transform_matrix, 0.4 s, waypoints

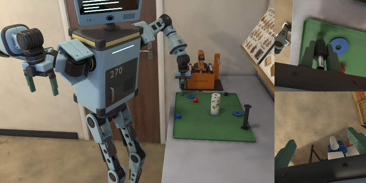R 126 -498 1234, 0 1 -100, 97 26 1, 110. L 173 531 858, -1 0 -100, 87 49 -1, 23. Base. Camera 1004 -939 1627, -59 68 -43, 77 63 -7
right matrix: -0.257 0.966 0.004 0.126 0.966 0.257 0.008 -0.498 0.007 0.006 -1.000 1.234; gripper: 0.110
left matrix: -0.492 0.871 -0.009 0.173 0.871 0.492 -0.003 0.531 0.002 -0.009 -1.000 0.858; gripper: 0.023
base: 0.000 0.000 0.000

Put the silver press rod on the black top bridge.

right matrix: -0.257 0.966 0.005 0.126 0.966 0.257 0.007 -0.498 0.005 0.006 -1.000 1.234
left matrix: -0.663 0.749 -0.014 0.176 0.749 0.663 -0.002 0.562 0.008 -0.012 -1.000 0.982; gripper: 0.012
